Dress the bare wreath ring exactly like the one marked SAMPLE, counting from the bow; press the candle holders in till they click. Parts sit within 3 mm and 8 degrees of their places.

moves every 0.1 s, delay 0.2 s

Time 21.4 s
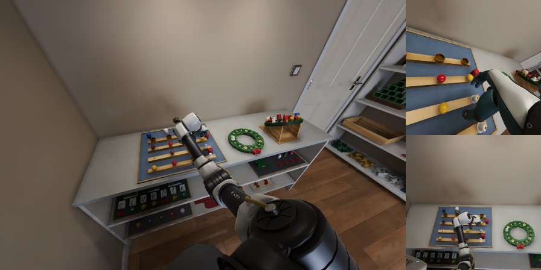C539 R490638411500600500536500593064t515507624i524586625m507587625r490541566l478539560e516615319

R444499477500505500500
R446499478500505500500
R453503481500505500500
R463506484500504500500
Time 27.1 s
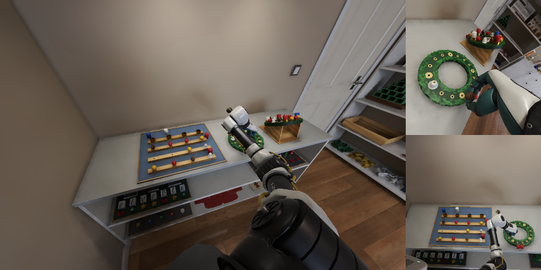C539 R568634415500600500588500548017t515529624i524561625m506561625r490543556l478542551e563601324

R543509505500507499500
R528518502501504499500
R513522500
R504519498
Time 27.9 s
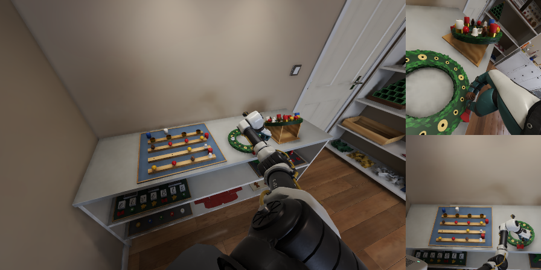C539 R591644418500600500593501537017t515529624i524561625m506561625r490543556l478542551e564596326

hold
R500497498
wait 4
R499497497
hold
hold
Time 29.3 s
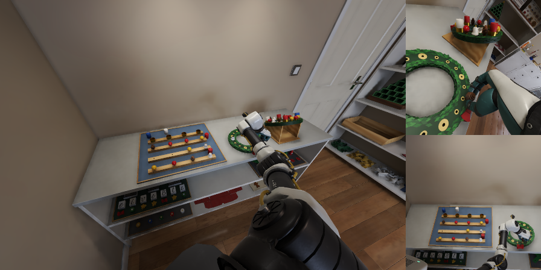C539 R590645418500600500593500537017t515529624i524561625m506561625r490543556l478542551e564597326

R500503498
R500502498
R499501498
R499500498
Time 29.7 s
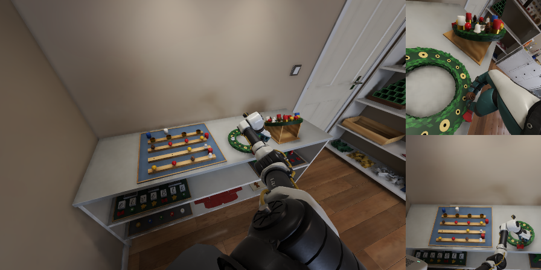C539 R591647418497600499593503537017t515529624i524561625m506561625r490543556l478542551e562597327

R499501497
R500502497
R500504497
R500504498
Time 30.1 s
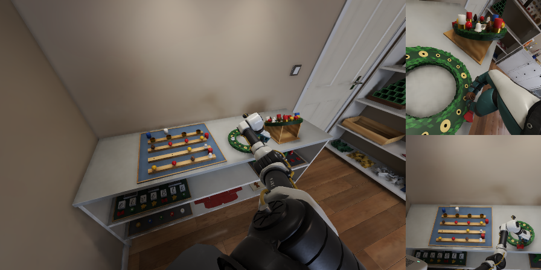C539 R591648418497600499593503537017t515529624i524561625m506561625r490543556l478542551e561597327

R499504498
R499503498
R499502497
hold
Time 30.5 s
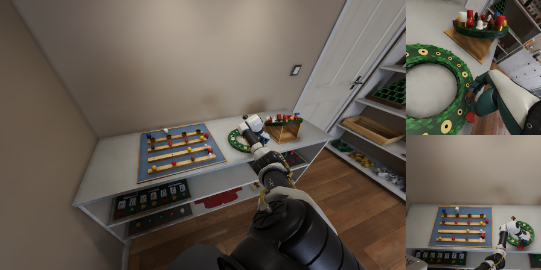C539 R591651418497600499593503537017t515529624i524561625m506561625r490543556l478542551e560597328

hold
hold
Rt500509498i499496499m500496499
R499498498t500501500i500499500m500499500
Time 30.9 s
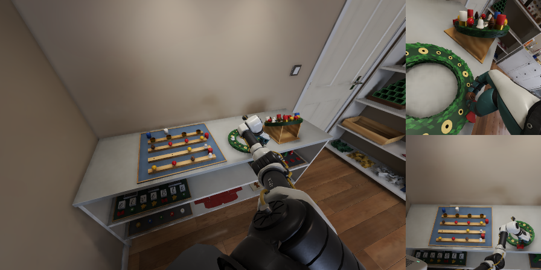C539 R591651419497600499593503537017t515529624i524561625m506561625r490543556l478542551e560598328

R500497498t500498500i500502500m500502500
R499496498t500496500i500504500m500504500
R499491497501500498500t500492500i500511500m500511500r500499502l500499501
R498483497501500497500t500480500i500522500m500522500l501498503
R495473496501499498500t500483500i500520500m500520500r500498506l501497504
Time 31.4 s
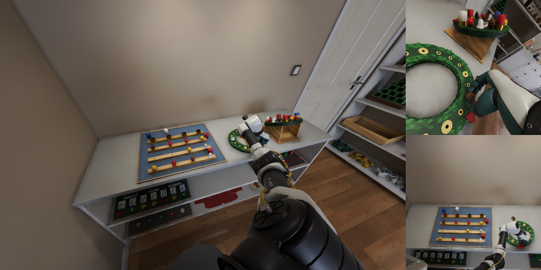C539 R591651419497600499593503537022t515526624i524563625m506563625r490543556l478542551e559598328

R489467494501499499500r500499504l501499505
R474471489500497500500
R458480485500496500500r500500502l500500503
R447490482500495500500r500500502
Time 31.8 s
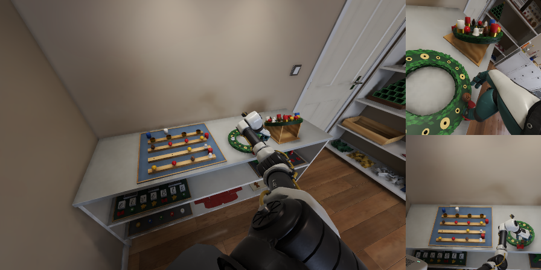C539 R589643418500600500593500538062t515508624i524585626m507585626r490541561l479539555e565597325

R443496481500495500500r500500502l500500502
R442498481499494501500r500500502
R443499482499494501500r500500502
R443499482499494501500
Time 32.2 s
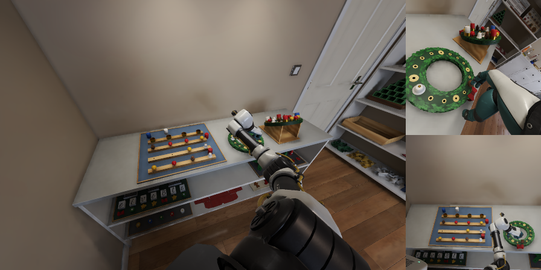C539 R570638412501600501590499544065t515507624i524586625m507586625r490541564l478539559e568600321

R442499482500495500500
R443498482500495500500
R443499482500495500500
R443499482500494500500
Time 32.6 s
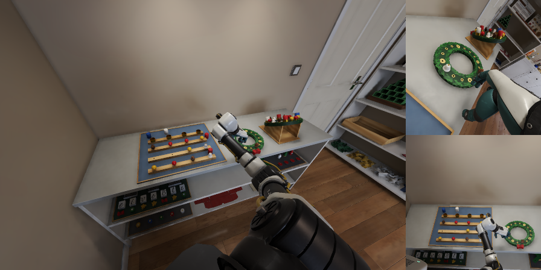C539 R548638405500600501586500550065t515507624i524586625m507586625r490541565l478539559e558610319

R444499482500494500500
R444498481499495501500
R444498482499495501500
R443498482500495500500
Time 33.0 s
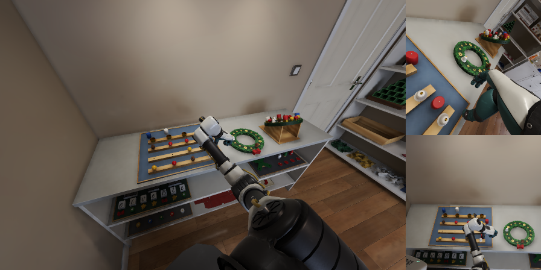C539 R526638398500600501582499557065t515507624i524586625m507586625r490541565l478539559e540619316

R444499482500495500500
R444499482500494500500
R444499482500494500500
R444499481500495500500
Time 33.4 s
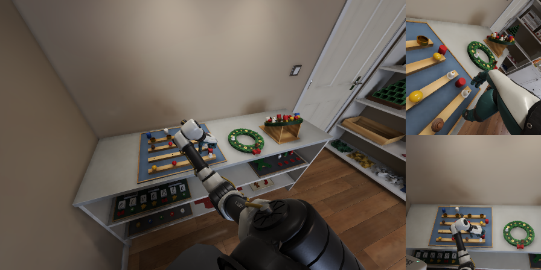C539 R503638390500600500578500562065t515507624i524586625m507586625r490541565l478539559e519623310

R444498481500495500500
R446499482500495500500
R449500484500495501500
R456503486500496501500
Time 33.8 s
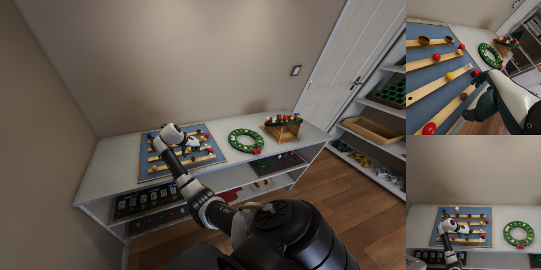C539 R481638383501600500573500568065t515507624i524586625m507586625r490541565l478539559e500622303

R465507488500496501500
R478510491
R489510495
R497507498
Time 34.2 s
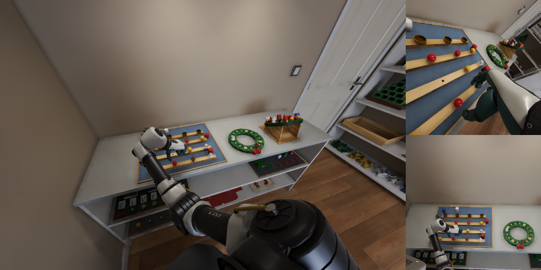C539 R464640378500600500569500572065t515507624i524586625m507586625r490541565l478539559e489618297

R499503499501500500500
hold
hold
hold
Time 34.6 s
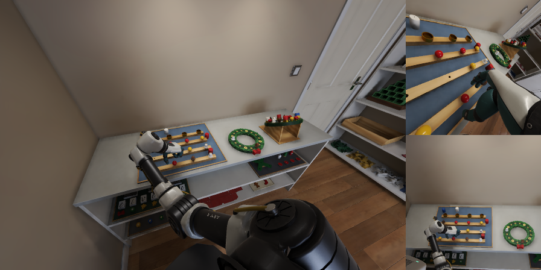C539 R461643377500600500568500573065t515507624i524586625m507586625r490541565l478539559e488618296

R500507499t500512500i500488500m500488500
R499515499
R499518499t500511500i500488500m500488500
R499513499t500510500i500487500m500487500
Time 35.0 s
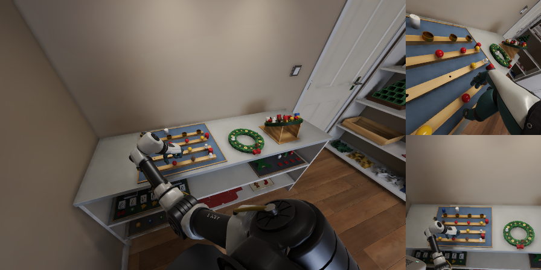C539 R461645377500600500568500573052t515513625i524580626m507580626r490541565l478539559e488619295

R500508499t500509500i500487500m500487500
R500504499t500510500i500494500m500492500
Rt500507500i499497500
Rt501503499i499497499m500497499
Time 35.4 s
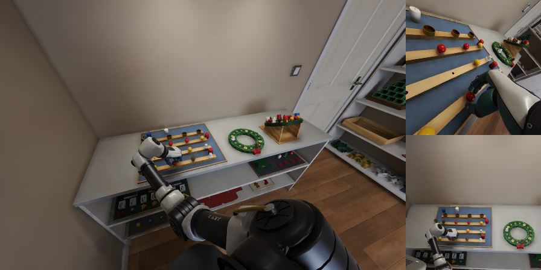C539 R460651377500600500568500573024t515525625i524564626m507564626r490541565l478539559e489620295

Rt501508497i499493498m499493497r500500498l500500498
Rt501514495i499491497m499490495r500500497l501500497
Rt500510497i499495498m500494497
Ri499496499m500495498r500500497l501501498
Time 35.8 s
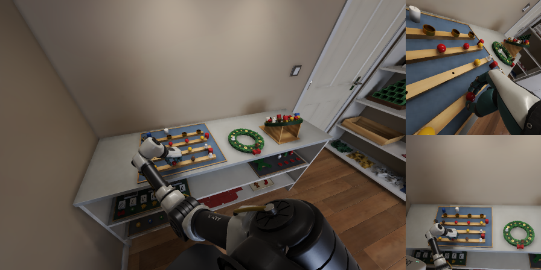C539 R460651377500600500568500573020t515527624i524562625m506563625r490541564l478539558e489620295

Rr500500497l501500498
R500499499l500500498
Rr500500497l500500498
hold
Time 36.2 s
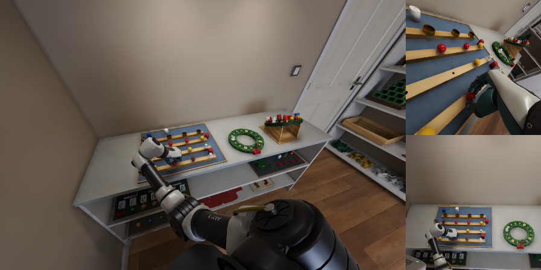C539 R460651377500600500568500573020t515527624i523562625m506563625r490541561l479540555e489620295

Rt500511497i499495498m500494498r500501497l500501498
Rt500509498i500496499m500495498l500501498
Rt500511498i500495499m500494498
R500495499t500510498r499501499l500501499
R500487499t501512497i499495498l500501499
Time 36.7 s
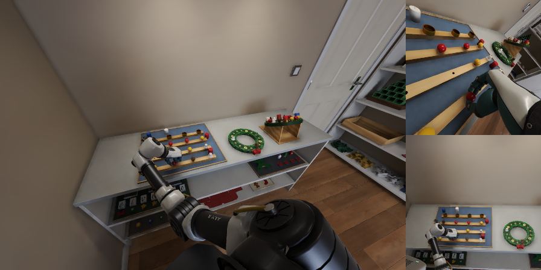C539 R460651377500600500568500573020t515527624i523561625m506563625r490541557l479541552e489620295

R501476499t501510498r500501499
R503465500t501509498i499497499m500495498r500501499
R514462505
R529466514
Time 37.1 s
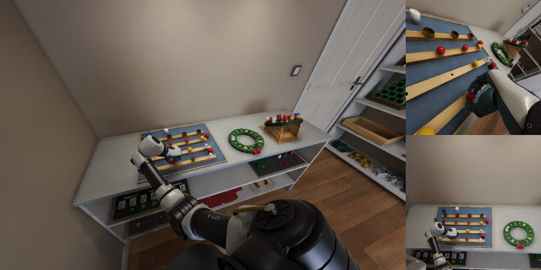C539 R460647377500600500568500573020t515527624i524561625m506563625r490542556l478542551e488619295

R544477521
R550488524
R553495525
R553497525
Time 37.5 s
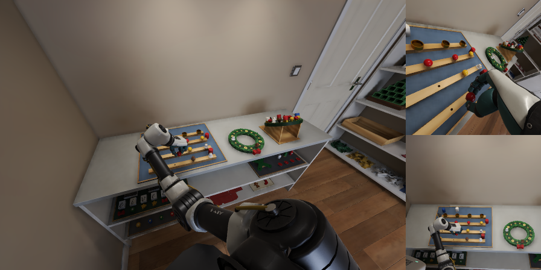C539 R471635383500600500568500573020t515527624i524561625m507563625r490543556l478542551e493618302

R553497525
R553498525t500512497i499494499m499493498
R554498526
R553498525
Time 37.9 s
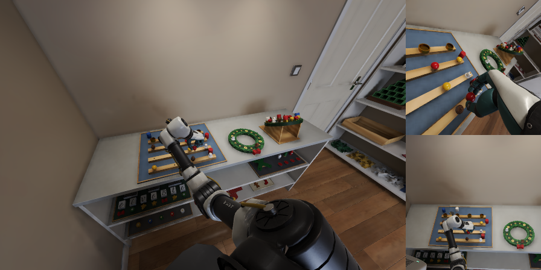C539 R491634393500600500568500573020t515527624i524561625m507563625r490543556l478542551e509620311

R553498525t501514497i499494498m500492497
R553498525t501512497i499495498m500493497
R553498525t501513497i499494498
R553497525t501515496m500492497
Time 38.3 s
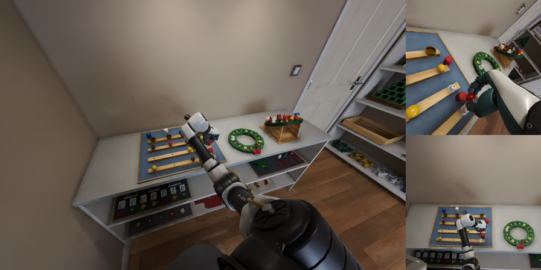C539 R512634404500600500568500573019t514527624i524561626m506562625r490543556l478542551e528617319

R553497525t501516496i499493498m500491497
R553497525t501517495
R552499525m500491496
R551501524
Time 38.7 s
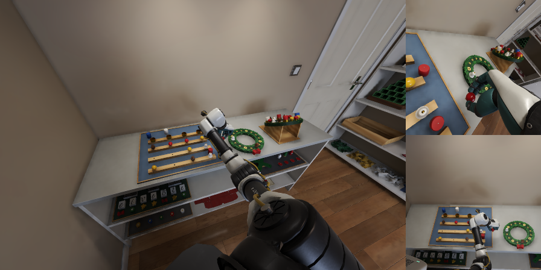C539 R534634415500600500568500573019t515527624i524561625m506562626r490543556l478542551e543610324

R543508520
R529517513
R514521506
R505519501
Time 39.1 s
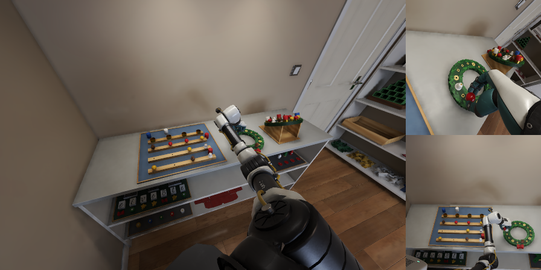C539 R553636425500600500568501573019t515527624i524561625m507562626r490543556l478542551e550602328

R500513499t501514496i499494498m499492497
R499507498t501511497i499495498m499493497
R499502498
hold
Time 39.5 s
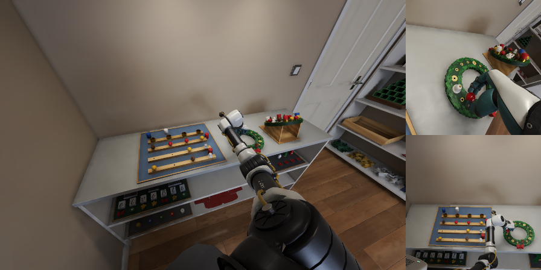C539 R557644427500600500568500573019t515527624i524561625m507562626r490543556l478542551e549603328

R500499498
hold
hold
hold
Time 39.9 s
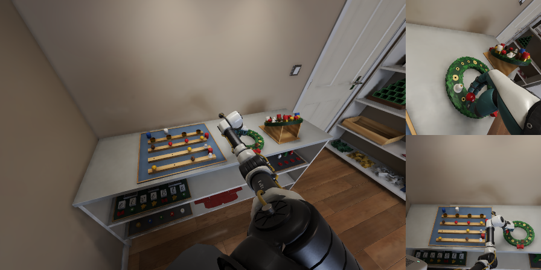C539 R557645428500600500568500573019t515527624i524560625m506562625r490543556l478542551e549603328

hold
R500498498499500500500
R500500500496500500500
R500502502493500500500
R499502502494499500500
R499502499
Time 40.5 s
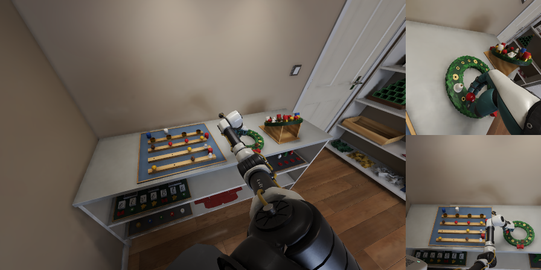C539 R557646428500600497568503573019t515527624i524560625m506562625r490543556l478542551e547602329

R500501498499500500500
R501500497
R500500498
R500501498
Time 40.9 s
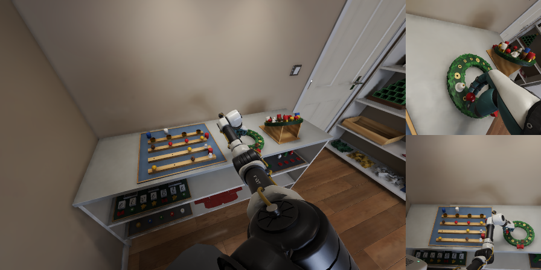C539 R557647428500600492568506573019t515527624i524560625m506562625r490543556l478542551e542599332

R500501498
R500503498
R500504498
R500504498
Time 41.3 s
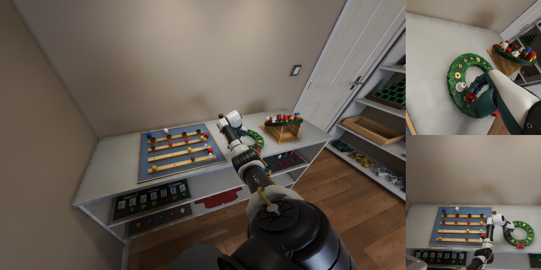C539 R557648428500600492568506573019t515527624i524560625m506562625r490543556l478542551e542599332

R500503498
R500503497
R500502497
hold
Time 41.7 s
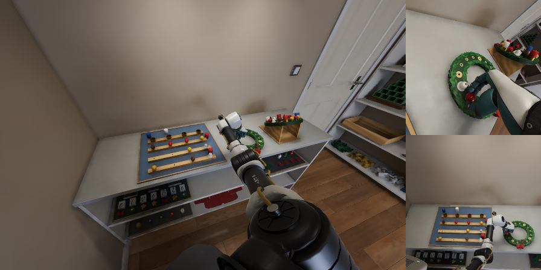C539 R557651428500600492568506573019t515527624i524560625m506562625r490543556l478542551e541599332

Rt500514497
Rt501516496i499494499m500492497
Rt501517495i499493498m500491496
Rt501511497i499495499m500494498
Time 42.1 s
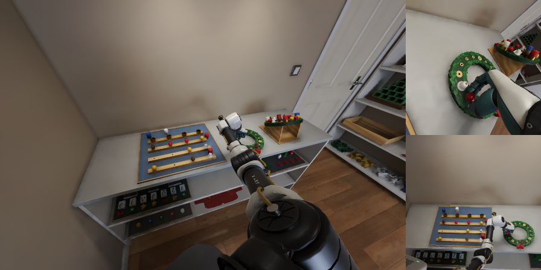C539 R557651428500600492568506573019t514527624i524560625m506562625r490543556l478542551e541599332

R500499498t500502499i500499499m500499499
R500498498t500498500i500502500m500502500
Rt500497500i500504500m500504500
R500495497502500500500t500494500i500509500m500509500r500500501l500500501
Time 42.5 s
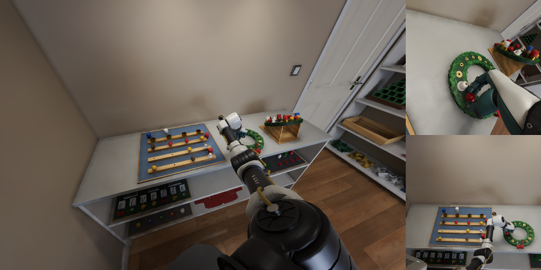C539 R557651429500600492568506573021t514526624i524561625m506562625r490543556l478542551e541599332

R500489497506500500500t500482500i500521500m500520500r500500503l501498503
R499480496508500499500i500521500m500520500r500499504l500499503
R494470493506499500500t501489500r500498507l501498505
R485466489r500500504l500499503
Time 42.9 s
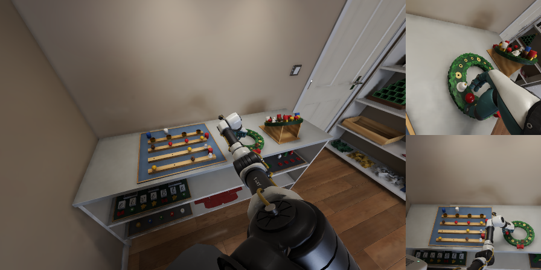C539 R557649428500600497568502573048t514514624i524576626m506578626r490542558l478541553e543601330

R470473481500497500500r500501503l500500503
R456484473499495500500r500500502l500500502
R449493469499494500500r500500502
R448496468500495500500
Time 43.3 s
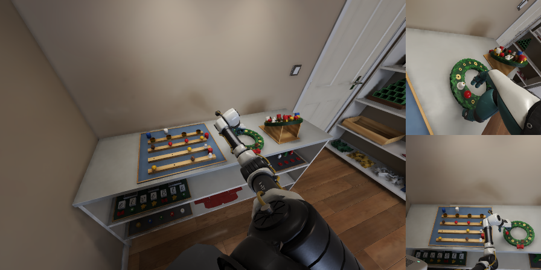C539 R549639423500600501566499575064t515507624i524586625m506586625r490542563l478540557e550604326

R446499468499494500500r500499501l501500501
R447499468499494501500r500499501
R446499468499494501500
R447499468500495500500l500499501
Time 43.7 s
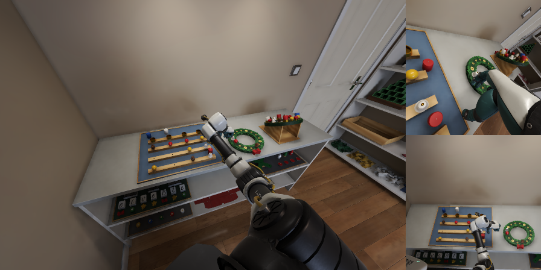C539 R529638411501600500560499580064t515507624i524586625m506586625r490541565l479540559e547613321

R447498469500495500500
R448498469499494500500
R448499469499494500500
R451501470500495500500
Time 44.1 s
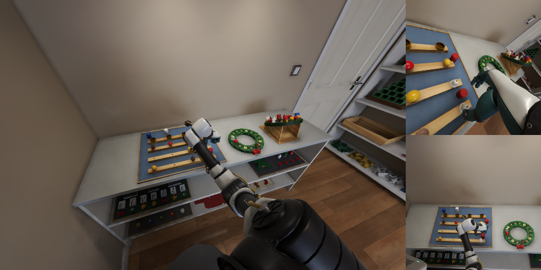C539 R508638399500600501554499584064t515507624i524586625m506586625r490540566l479539560e533621314

R458504475500496500500
R468507481500496500500
R481510488
R491511493
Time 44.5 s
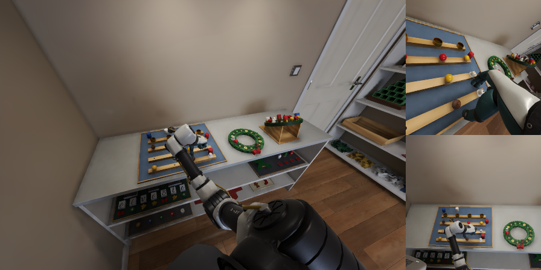C539 R490639388500600500548500588064t515507624i524586625m506586625r490540566l479539560e517626305

R498507497
R499502498
hold
hold
